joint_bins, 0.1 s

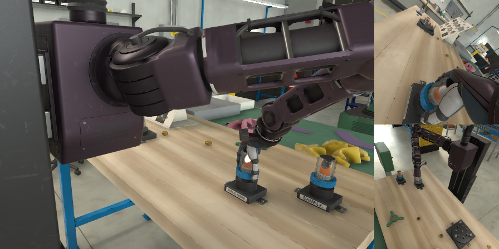R joints 116 54 -144 127 69 -19 19, 399 -129 70, 0 0 -100, 50 87 -1, 68, tips 13 -1 104, 18 80 106, 4 79 105, -11 79 102, -23 80 90. Torso joints 684. Base. Camera -154 -488 380, 65 70 -29, 74 -67 4

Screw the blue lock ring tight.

119 132 142 121 168 116 74 214 128 128 128 128 128 128 128 128 128 128 128 128 128 128 128 128 128 128 128
